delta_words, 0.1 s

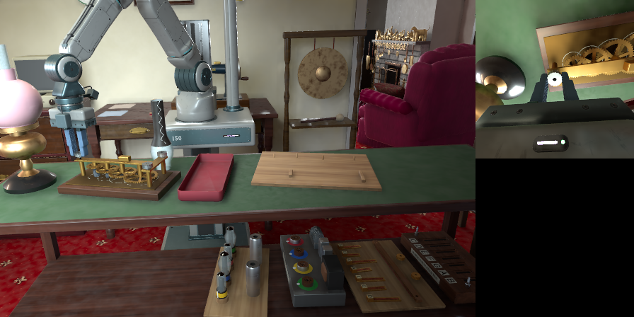R -450 299 939, 0 100 1, 96 1 -28, 23. Base. Camera 398, -1 33 94, 100 3 0

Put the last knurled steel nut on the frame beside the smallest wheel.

R down 6 tipaway 0 close 23 B500500500
